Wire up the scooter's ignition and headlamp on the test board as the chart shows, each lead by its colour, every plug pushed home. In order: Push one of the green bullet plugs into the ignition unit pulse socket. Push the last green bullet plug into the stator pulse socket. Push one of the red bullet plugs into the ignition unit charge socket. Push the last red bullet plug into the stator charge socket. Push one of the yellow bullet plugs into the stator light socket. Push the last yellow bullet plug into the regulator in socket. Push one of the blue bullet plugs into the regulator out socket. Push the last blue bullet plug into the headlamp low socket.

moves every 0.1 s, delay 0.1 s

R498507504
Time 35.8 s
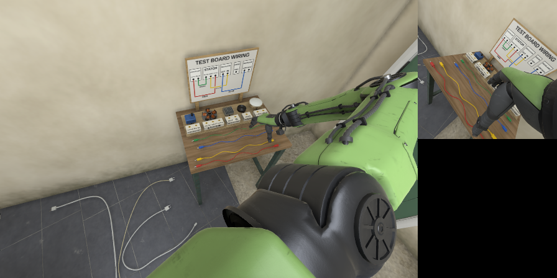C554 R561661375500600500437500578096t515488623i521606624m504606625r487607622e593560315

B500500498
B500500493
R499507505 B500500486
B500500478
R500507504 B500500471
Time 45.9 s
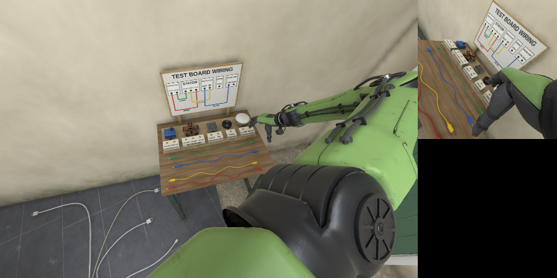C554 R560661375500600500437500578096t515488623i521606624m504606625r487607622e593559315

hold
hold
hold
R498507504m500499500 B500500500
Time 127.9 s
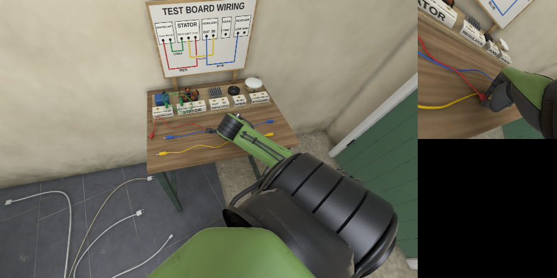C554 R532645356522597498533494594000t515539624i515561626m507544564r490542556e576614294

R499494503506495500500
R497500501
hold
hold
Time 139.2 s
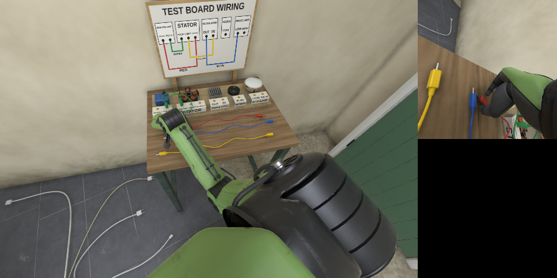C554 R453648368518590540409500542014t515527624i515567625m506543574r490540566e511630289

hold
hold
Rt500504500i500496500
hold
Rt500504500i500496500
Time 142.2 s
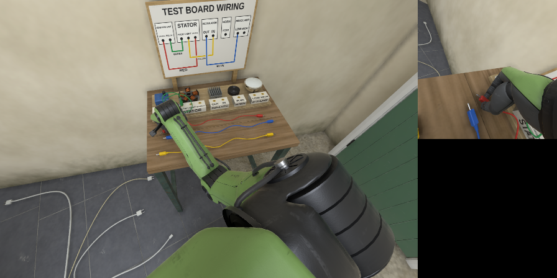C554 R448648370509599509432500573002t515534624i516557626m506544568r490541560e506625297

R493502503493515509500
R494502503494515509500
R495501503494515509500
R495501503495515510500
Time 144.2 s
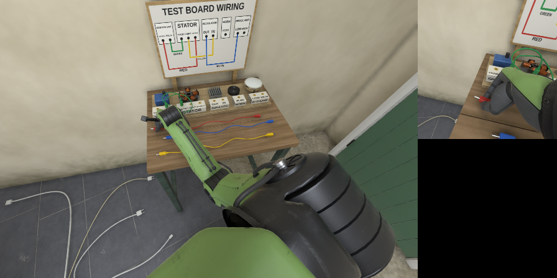C554 R440648372457590497493500600001t515535624i516558626m507544567r490542559e508627294

R500506501500501501500t501505499
hold
hold
R500505500499505506500r500499500
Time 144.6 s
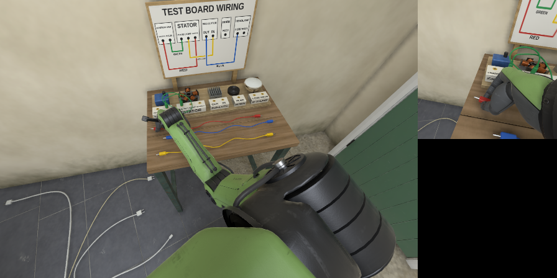C554 R440648372456590498494500600001t516534624i516557626m507544566r490542559e509628294

R501505499499510513500
R503505499500512517500
R503506499501512519500
R502505499501509515500
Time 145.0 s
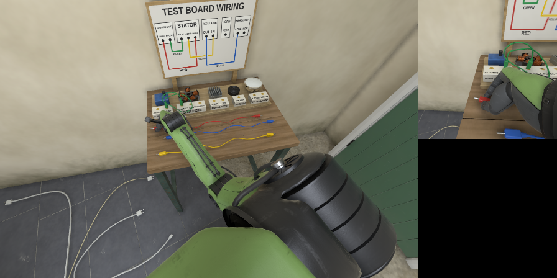C554 R440648372441580504507500600001t516535624i516558626m507544566r490541559e514631288

R501504500501504508500
R499503502500497495500
R498501502499491484500t500504499m500500501r500500501
R497501502499488480500t499504499i500496498
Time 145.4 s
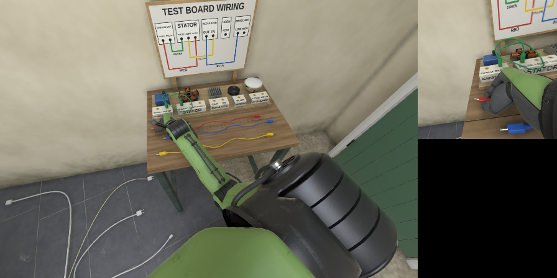C554 R440648372437578506509500600001t517535624i517557626m507544566r490541559e513630289

R497501501499488483500t499503499
R498502501499492489500i500497499
Rt498504499
R500503500
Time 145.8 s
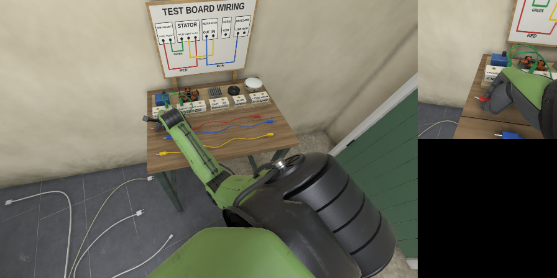C554 R440648372454589498496500600001t517534624i516557625m507544567r490541560e509628293

Ri500496499
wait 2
Rt499507498i501494498
R500502500501500500500t499512497i502489496m500500499r500500499
R500494500502498499500t500516495i503485494m500501498r500501498
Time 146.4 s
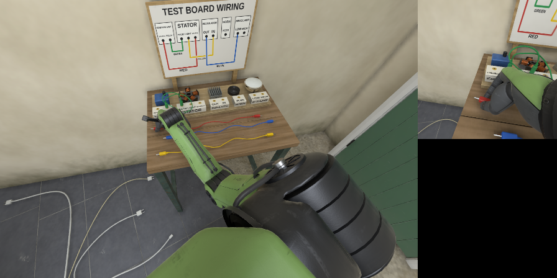C554 R440648372454589498496500600001t516534624i516557626m507544567r490541560e509628293

R499484501505495497500m500500497
R498478502509490494500t500513496i502487495m500500497r500501498
R498479501512486491500t501508497i501492497m500501497r500501498
R497481501514483489500t501507498i500493498m500501499
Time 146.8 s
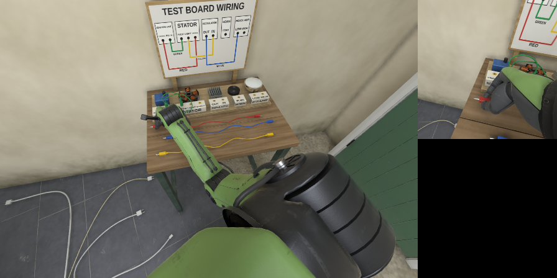C554 R440642372460592501485492599000t515535624i517557625m507544564r490543557e508627294

R496483501515482488500
R497484502516482488500r500499501
R497484502517483488500
R497485503517483488500
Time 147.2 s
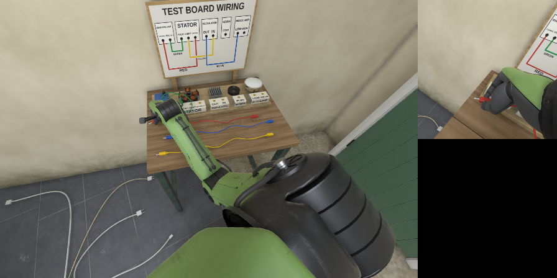C554 R440633374476596516456474586002t515535624i516557626m507545564r490542557e507626295

R497486503517484487500
R498487504517485487500
R498487505518485487500
R498488506519485487500
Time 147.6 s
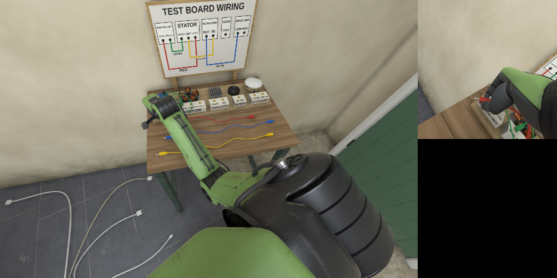C554 R439628376486593533436466569002t515535624i516557626m507545564r490542557e505626295

R498489507519486486500
R498491508518487486500t501508498i501492497m500500501
R497492510518487486500i501493498
R497495511519488485500
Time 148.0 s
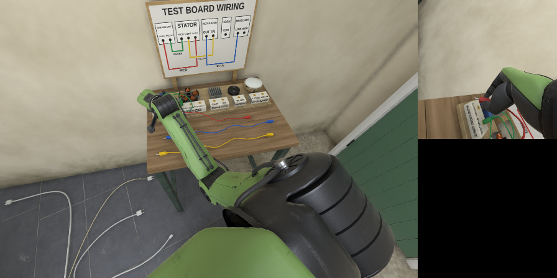C554 R439623380495583555417466545002t515534624i516557625m507545564r490542557e504625295

R498499513519488484500
R498504513518489484500i501491497
R498507514518490483500t501507498i501492497
R498511512517490484500
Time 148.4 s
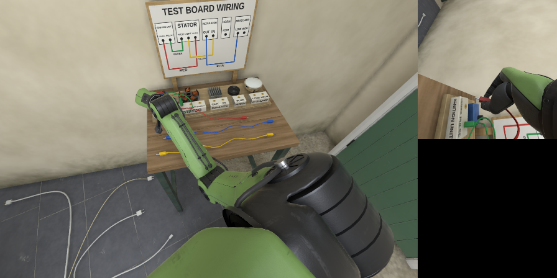C554 R438622386502564577404479520001t515535624i516557626m507545564r490542557e504625296

R498513510515491485500
R498516508512493487500
R498517507509494489500
R498517506506496493500
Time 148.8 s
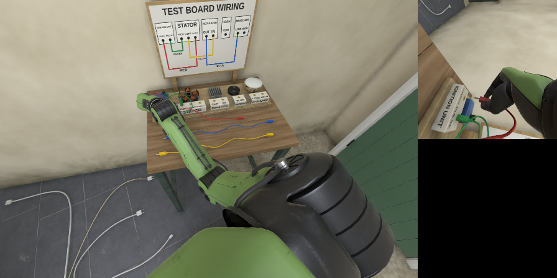C554 R438627391504548587400496507001t515535624i516557625m507545564r490542557e504625295

R499514504503498496500
R499509502
hold
hold
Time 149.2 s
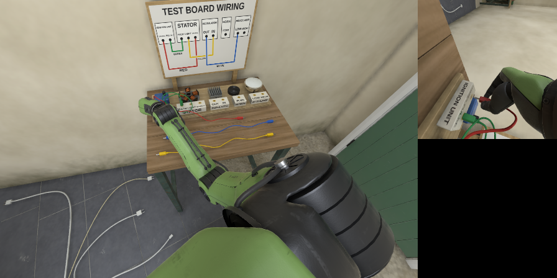C554 R437630392504546589400499505001t515535624i516557625m507545564r490542557e504626295

hold
hold
R500501500
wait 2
R500503501
R499504502
R499505502500500501500
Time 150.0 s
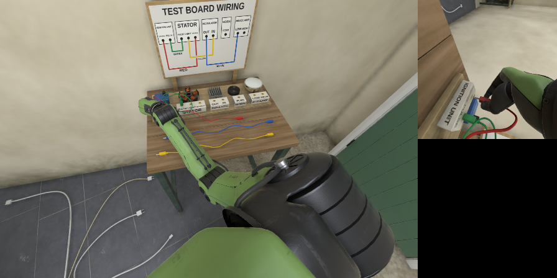C554 R437631392505546589400499506001t515535624i516557625m507545564r490542557e504625295

R499505501
R500506500
R500505500500500500500
R500505500
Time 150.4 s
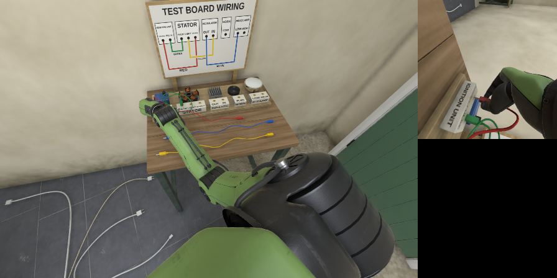C554 R437633392504546589400498506001t515535624i516557625m507545564r490542557e505626295

R500505500
hold
hold
hold
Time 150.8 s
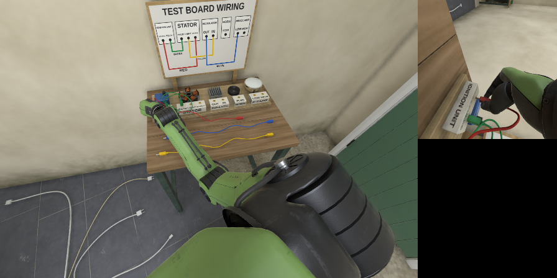C554 R437633392504546589400498506001t515535624i516557625m507545564r490542557e505626295

Rt500508498
Rt500510497i501490497m500500499r500501499
Rt501511496i502489496
Rt501513496i502487496
Rt501514495i502485494m500500499
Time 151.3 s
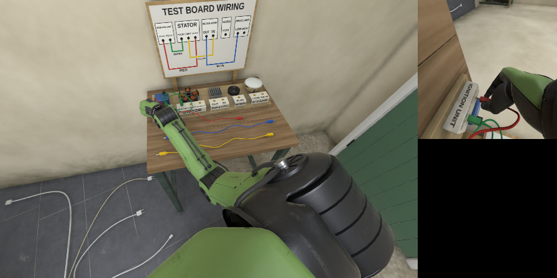C554 R437633392504546589400498506001t515536624i516557626m507545564r490543556e505626295

Rt501515495i503484494
Rt502523491i504476489
R500503500t504529487i506471486
R501505500i505471485
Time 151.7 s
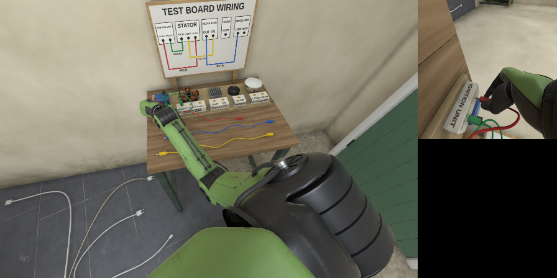C554 R437633392504546589400498506000t515537624i517557626m507545563r490543556e505626295

R502508501499500499500i504470484
R502510501
R502512501
R504514501
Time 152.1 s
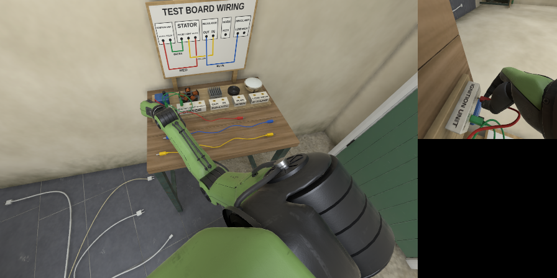C554 R438635393505546589400498506000t515537624i516557626m507545563r490543556e505626295

R505514501
R505514500499501499500
R505515501
hold
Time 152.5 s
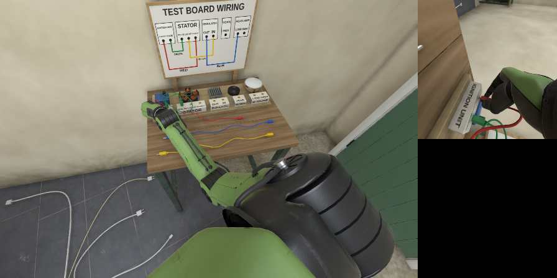C554 R438636393504545589400497506000t513538623i516559626m507545563r490543556e506626295

hold
R502511501
R500510501498500498500
R500508501
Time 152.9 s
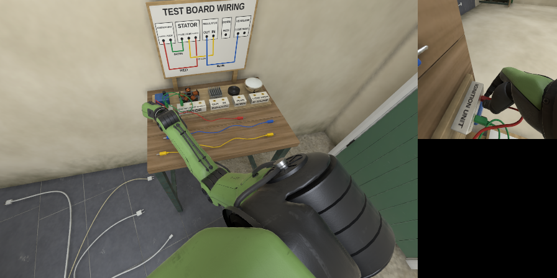C554 R438637393504545589400497506000t513539623i516559626m507545563r490543556e506626295

R500506500
R501505500499500499500
hold
hold
